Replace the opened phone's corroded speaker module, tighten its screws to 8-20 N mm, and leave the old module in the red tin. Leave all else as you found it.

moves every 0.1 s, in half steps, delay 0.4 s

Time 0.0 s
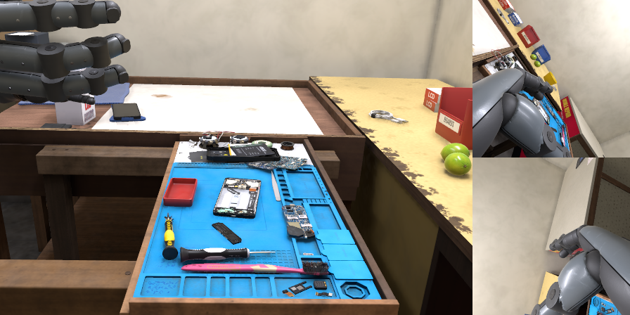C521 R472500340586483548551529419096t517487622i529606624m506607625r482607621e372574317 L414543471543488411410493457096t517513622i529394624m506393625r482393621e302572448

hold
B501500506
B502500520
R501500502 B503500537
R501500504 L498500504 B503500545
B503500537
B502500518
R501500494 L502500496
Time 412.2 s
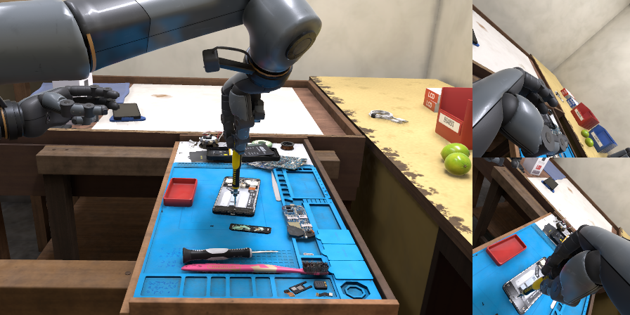C521 R505554412498600507472493596004t516535623i524557625m506554625r486543556e437511349 L447544435600501495495505400043t517483624i526424625m506424625r487460567e388468440

hold
R499500498
R499494498
R500494500
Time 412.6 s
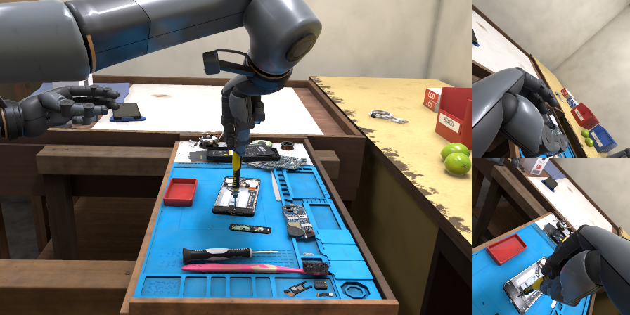C521 R505554412498600507472493596004t516535623i524557625m506554625r486543556e437511349 L447543435600501495495505400043t517483624i526424625m506424625r487460567e388468440

hold
hold
hold
hold
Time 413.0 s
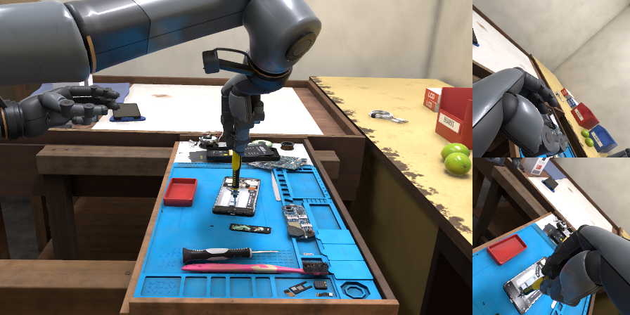C521 R505554412498600507472493596004t516535623i524557625m506554625r486543556e437511348 L447544435600501495495505400043t517483624i526424625m506424625r487460567e388468440

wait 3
R498502501t501510497i500492497m500494497
R500504500
R500506500
R500504500
R500504500
R500504500
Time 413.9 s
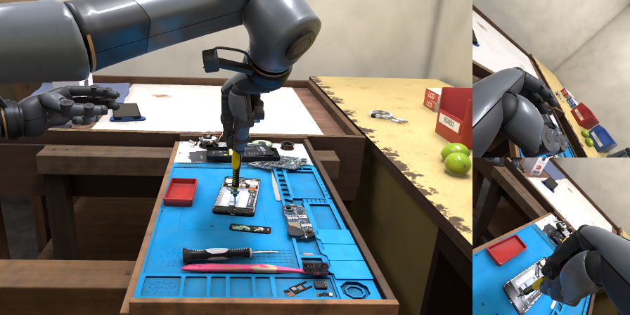C521 R504554412498600507472493596004t516535623i524556625m506554624r486543556e437511349 L447544435600501495495505400043t517483624i526424625m506424625r487460567e388468440

hold
hold
R500498500
R500494500
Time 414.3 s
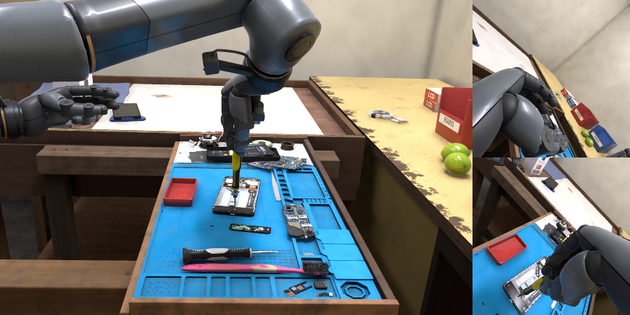C521 R504554412498600507472493596003t516535623i524556625m506554624r486543556e437511349 L447544435600501495495505400043t517483624i526424625m506424625r487460567e388468440

hold
R499496498
hold
hold
hold
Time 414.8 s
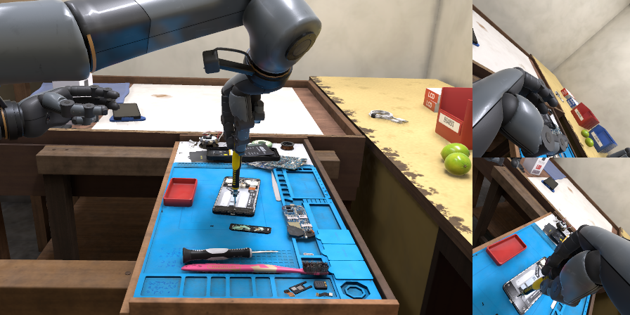C521 R505554412498600507472493596004t516535623i524556625m506554624r486543556e437510349 L447544435600501495495505400043t517483624i526424625m506424625r487460567e388468440

hold
R500500500
hold
R500500500
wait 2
R500500500
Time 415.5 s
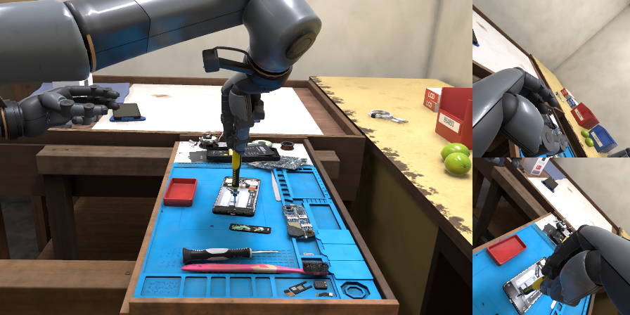C521 R505554412498600507472493596004t516535623i524556625m506554624r486543556e437511349 L447544435600501495495505400043t517483624i526424625m506424625r487460567e388468440

R500502500
R500504500
R500506500
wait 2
R500498500
R500494500
